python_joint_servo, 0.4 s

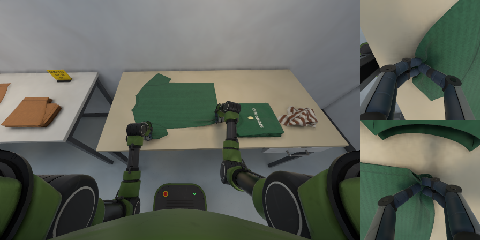R joints 9 14 89 15 -66 157, 610 -277 815, 0 0 -100, -98 -22 0, 0, tips 0 -6 140, 12 10 144, -12 11 144. L joints 0 -8 114 9 -67 167, 472 208 814, 0 0 -100, 98 -20 0, 0, tips 0 6 140, 12 -6 143, -12 -7 143. Torso joints 614. Base. Head 0 57. Camera 100 0 1606, 54 0 -84, 0 -100 0
right.servo_j([0.157, 0.236, 1.556, 0.267, -1.143, 2.736])
right.gripper.move(0.000)
right.move_thumb(0.000, -0.006, 0.140)
right.move_index(0.012, 0.010, 0.144)
right.move_middle(-0.012, 0.011, 0.144)
left.servo_j([0.006, -0.147, 1.995, 0.149, -1.161, 2.918])
left.gripper.move(0.000)
left.move_thumb(0.000, 0.006, 0.140)
left.move_index(0.012, -0.006, 0.143)
left.move_middle(-0.012, -0.007, 0.143)
torso.move(0.614)
base.move(0.000, 0.000, 0.000)
head.move(0.001, 1.002)

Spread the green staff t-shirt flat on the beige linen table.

right.servo_j([0.151, 0.255, 1.521, 0.265, -1.128, 2.737])
right.move_thumb(0.000, 0.012, 0.130)
right.move_index(0.012, -0.008, 0.136)
right.move_middle(-0.012, -0.007, 0.136)
left.servo_j([0.000, -0.128, 1.971, 0.145, -1.157, 2.924])
left.move_thumb(0.000, -0.008, 0.134)
left.move_index(0.012, 0.005, 0.139)
left.move_middle(-0.012, 0.005, 0.139)
head.move(-0.001, 1.003)
